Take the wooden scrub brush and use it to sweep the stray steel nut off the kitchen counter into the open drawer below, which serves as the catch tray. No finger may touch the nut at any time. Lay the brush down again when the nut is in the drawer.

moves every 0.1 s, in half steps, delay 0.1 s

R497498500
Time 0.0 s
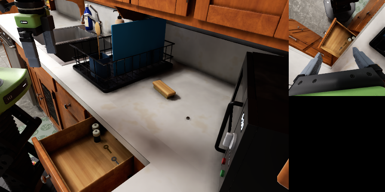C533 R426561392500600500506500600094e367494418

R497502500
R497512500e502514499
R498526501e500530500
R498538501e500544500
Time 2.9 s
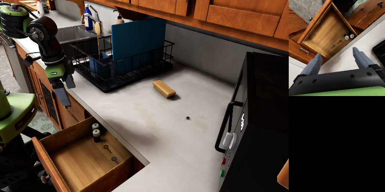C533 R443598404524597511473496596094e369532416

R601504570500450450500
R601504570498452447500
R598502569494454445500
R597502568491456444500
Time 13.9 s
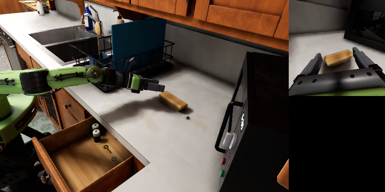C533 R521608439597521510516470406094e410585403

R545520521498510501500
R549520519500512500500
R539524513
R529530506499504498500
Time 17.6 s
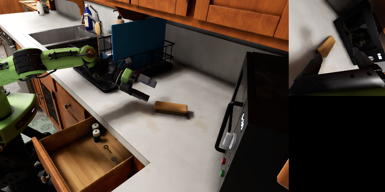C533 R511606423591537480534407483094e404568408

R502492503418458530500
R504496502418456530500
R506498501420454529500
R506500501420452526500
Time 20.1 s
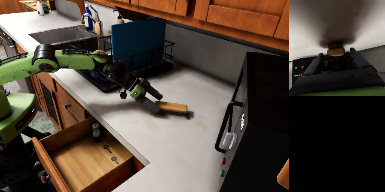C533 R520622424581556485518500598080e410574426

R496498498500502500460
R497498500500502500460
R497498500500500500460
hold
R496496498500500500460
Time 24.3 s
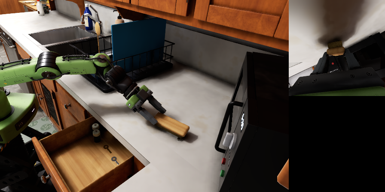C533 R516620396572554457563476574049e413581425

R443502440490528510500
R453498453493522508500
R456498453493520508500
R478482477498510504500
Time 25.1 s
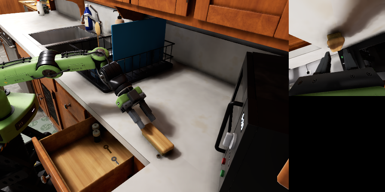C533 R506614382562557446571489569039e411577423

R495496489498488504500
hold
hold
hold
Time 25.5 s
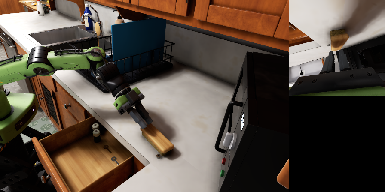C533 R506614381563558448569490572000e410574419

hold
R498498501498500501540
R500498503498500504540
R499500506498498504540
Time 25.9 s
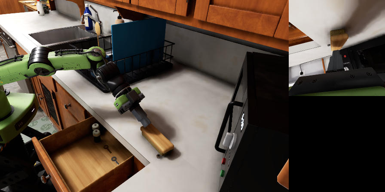C533 R507614382562558448569492572000e411576421

R499500506496498505540
R500500503496500505540
R502500506496500505540
R502500506496500505540
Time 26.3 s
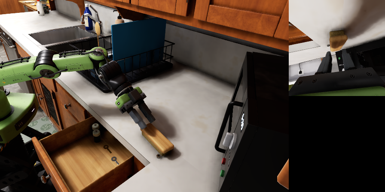C533 R507615382560559447569495573048e413581426

R500498507496498505540
R500500507496498505527
R500502503
R500514503498500501500
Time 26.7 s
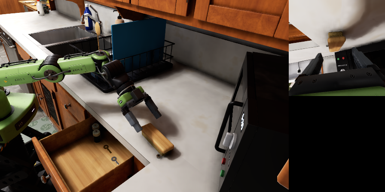C533 R508616384559560446568500573089e414586428

R498524501
R498532501
R498530501e504524502
R498524501
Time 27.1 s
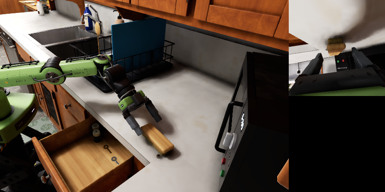C533 R509621384559560446568500573089e415589429

R497516502
R496506501
hold
hold
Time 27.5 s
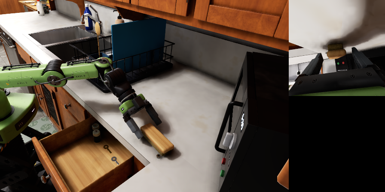C533 R509624385559560446568500573089e415591429

R496498498500500500460
R496498501500500500460
R496498501500500500460
hold
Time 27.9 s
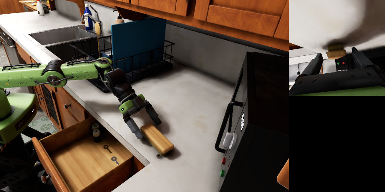C533 R509624385559560445568500573081e415591429

R496496498500500500460
R496496498500500500460
R496498501500500500490
R494498499500500500490
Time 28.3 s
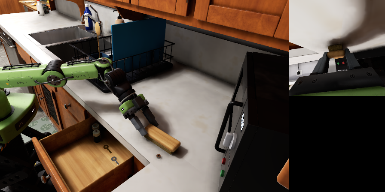C533 R509624385559560445568500573050e415591429

R494498499500500500490
R494498499500500500490
hold
hold
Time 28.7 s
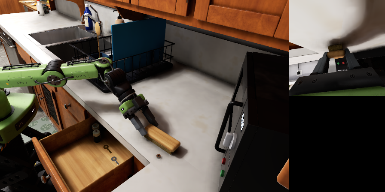C533 R509624385559560445568500573049e415591429

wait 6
R494500499
hold
hold
R493478498
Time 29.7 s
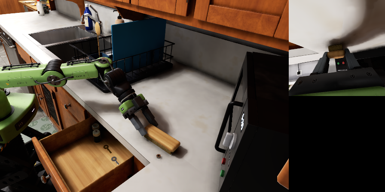C533 R509624385559560445568500573049e415591429

R491458492501498502500
R490454480500490503500e488448474
R487470469498480507500e479428448
R488484464497472510500e468422426
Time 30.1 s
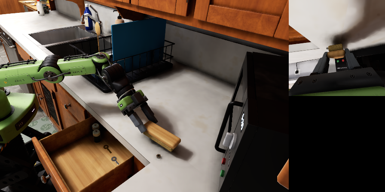C533 R508617381560561449563503578049e413581423

R486492461497466510500e466436416
R484496457496464508500
R484498455495462506500
R484498455493462508500
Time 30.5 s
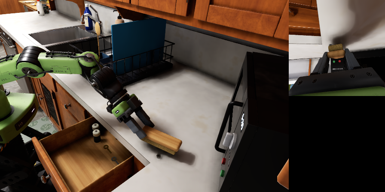C533 R505617373567564464541509591049e405569406

R484498455494462505500
R484498455492464503500
R484498452491464502500
R486498453492464499500
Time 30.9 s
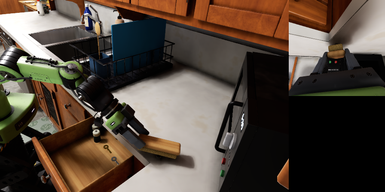C533 R502617362574565481511516598049e398568393

R484498455490464497500
R484496455489464495500
R484496455488464494500
R486498458488466491500
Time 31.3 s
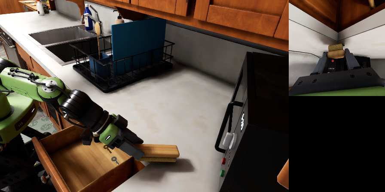C533 R499617352579561496486524596049e394573382

R487496462490470490500
R489496471492478493500
R490496480494486495500
hold
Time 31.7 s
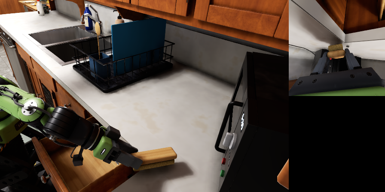C533 R498617346582558505474530592049e393582377

R497496500499498498500
hold
hold
hold
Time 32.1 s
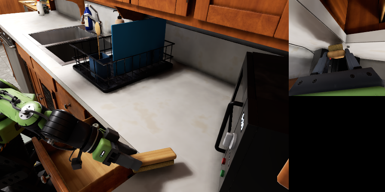C533 R498617346581558505473530592049e394584376

hold
R498496504
R499494506
hold
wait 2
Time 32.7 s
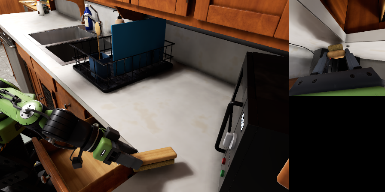C533 R498617347581558505473530592049e394583377

R498516504499500498500
R500532507496500498500
R497530520496498498500
R492514533499496498500
R486502542500484500500
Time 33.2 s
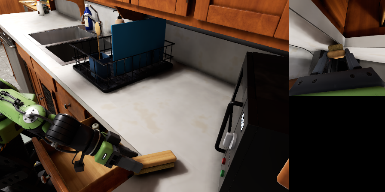C533 R498622349582557505473532591049e392580376

R484498546504468502500
R482498550504460502500
R479500553504460502500
R471498559503460500500
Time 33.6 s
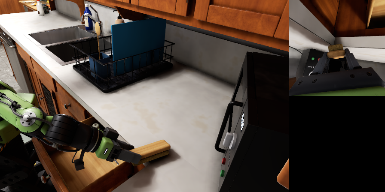C533 R495622359579557523454530583049e391584374

R464498559501460502500
R457498559501462502500
R454498559502462503500
R447498556504460505500
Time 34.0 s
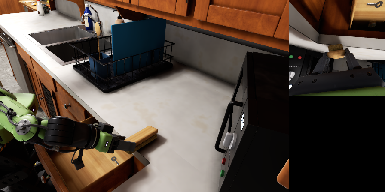C533 R487622372567558547430528566049e390586372

R445500553504460505500
R441500548504460505500
R437500546502460506500
R432500543503460508500
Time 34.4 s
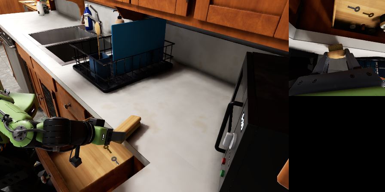C533 R475623381549558565413524544049e389589370

R427500539503462508500
R428500533502466506500
R433498527499474506500
R438498521499484506500
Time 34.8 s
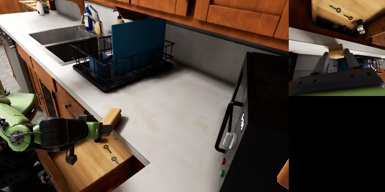C533 R463623387532558575405520524049e386588367

R443498514500494503500
R448500511
R457498509
R475498506
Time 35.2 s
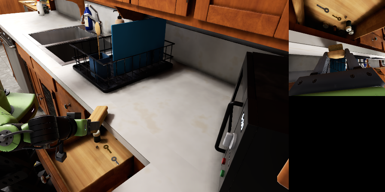C533 R452623390528559576404519520049e377579364

hold
hold
hold
hold
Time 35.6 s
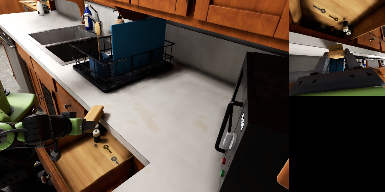C533 R450623390527559576404519520049e377578364

hold
R503478508
R512462516500502500500
R532468536500512503500
R552484554498522507500
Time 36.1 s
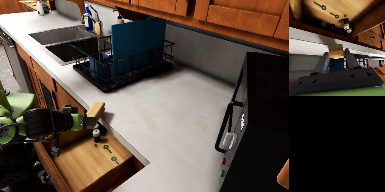C533 R455618395530560574405517525049e378575366

R567494567499526508500
R576498576499528508500
R580500578499530508500
R578498579499530506500
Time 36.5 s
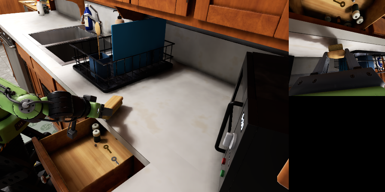C533 R471618410540563567411511544049e386567377

R578498579501530504500
R578500576502530503500
R580498578502530503500
R580498578505530504500
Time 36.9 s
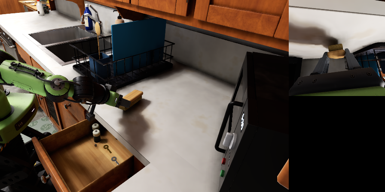C533 R486619425550563559420508559049e394565390

R580498578505530504500
R580498578506532501500
R578498579507530500500
R576498576507530500500
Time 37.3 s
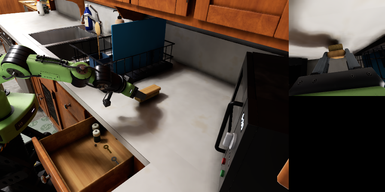C533 R504619443561562549436503577049e404568404

R567504565507526500500
R552510551506522498500
R529520529506512498500
R511526512
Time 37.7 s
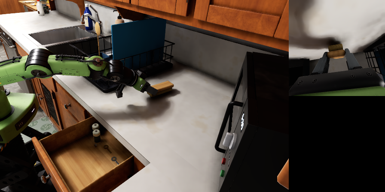C533 R514621452567561543446500584049e410576417

R500520500
hold
hold
hold
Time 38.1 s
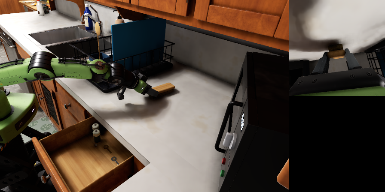C533 R514624452567560544446500584049e411578417

R497502500498500501531
hold
hold
hold
hold
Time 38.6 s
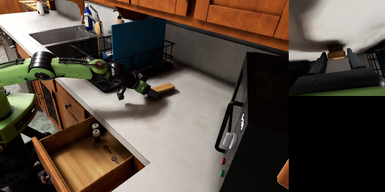C533 R514624452567560543446500584080e411578417

hold
R493486498
R487468492
R475450486
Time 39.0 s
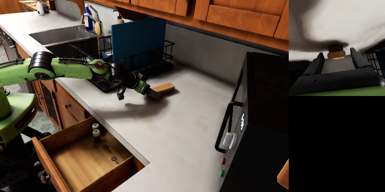C533 R514623452567560543446500584080e410576416

R463440483498500504500
R448440476492500513500
R433448473485500523500
R422454468481500529500
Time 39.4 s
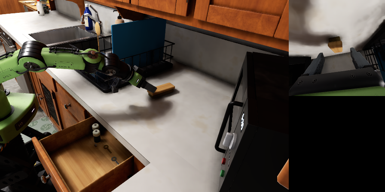C533 R505612448563566541446500584080e403562414

R415458468481500531500
R416460467481500531500
R421460471483500530500
R433466477485500526500
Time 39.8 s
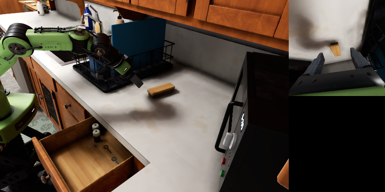C533 R489603441548582531446500584080e395551417

R450474482489500518500
R469484488493500510500
R485492493496500505500
hold
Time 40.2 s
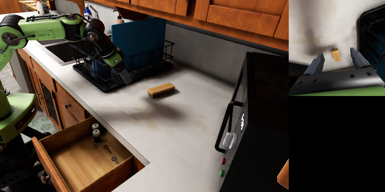C533 R480599438538589524446500584080e393548419

hold
hold
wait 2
R498500497
hold
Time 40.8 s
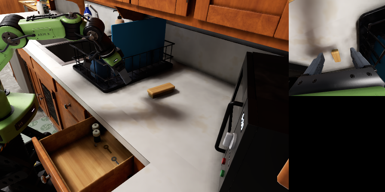C533 R480599438538589524446500584080e393548419

hold
hold
hold
hold
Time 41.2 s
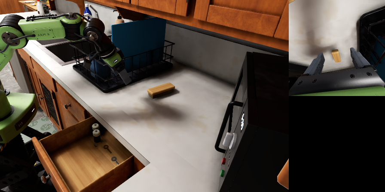C533 R480599438538589524446500584080e393548419

hold
hold
hold
hold
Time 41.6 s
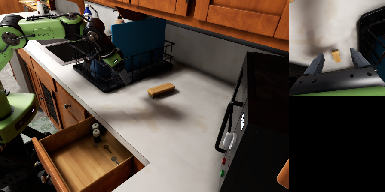C533 R480599438538589524446500584080e393548419

done
